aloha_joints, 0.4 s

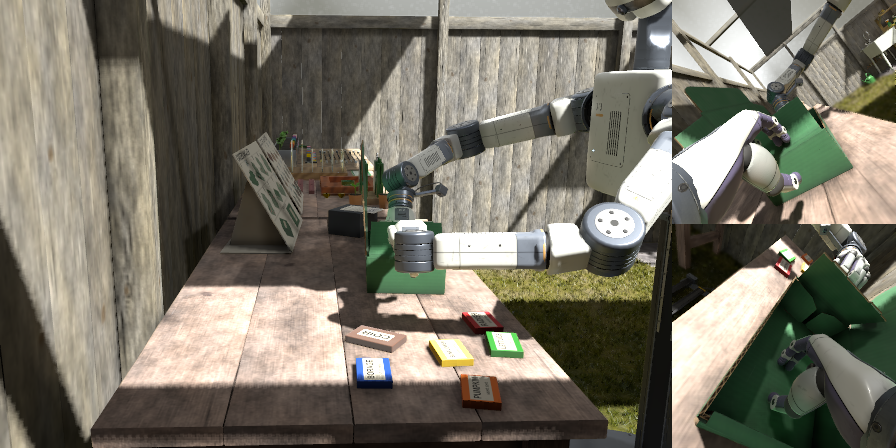R joints 72 33 -92 81 104 -48 -48, 561 -63 17, 0 0 -100, 10 100 0, 43, tips 16 18 124, 24 75 125, 6 75 125, -10 40 65, -21 39 58. L joints 47 31 -43 58 130 -82 -92, 577 129 86, -6 -69 -72, 7 72 -69, 48, tips 15 -12 124, 23 -74 124, 6 -76 125, -10 -40 66, -22 -39 60. Torso joints 660. Base. Camera 789 1377 428, -4 -98 -21, -100 4 0
[0.820, 0.542, -0.747, 1.005, 2.271, -1.436, -1.612, 0.50, 0.015, -0.012, 0.124, 0.023, -0.074, 0.124, 0.006, -0.076, 0.125, -0.010, -0.040, 0.066, -0.022, -0.039, 0.060, 1.261, 0.578, -1.601, 1.414, 1.816, -0.839, -0.836, 0.44, 0.016, 0.018, 0.124, 0.024, 0.075, 0.125, 0.006, 0.075, 0.125, -0.010, 0.040, 0.065, -0.021, 0.039, 0.058, 0.660, 0.000, 0.000, 0.000]

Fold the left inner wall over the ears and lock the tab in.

[0.873, 0.540, -0.867, 1.131, 2.148, -1.294, -1.481, 0.56, 0.015, -0.013, 0.124, 0.024, -0.082, 0.126, 0.007, -0.082, 0.126, -0.010, -0.040, 0.066, -0.021, -0.039, 0.060, 1.240, 0.572, -1.603, 1.392, 1.820, -0.831, -0.860, 0.46, 0.015, 0.018, 0.124, 0.024, 0.076, 0.126, 0.006, 0.077, 0.125, -0.010, 0.040, 0.065, -0.021, 0.040, 0.059, 0.658, 0.000, 0.000, 0.000]
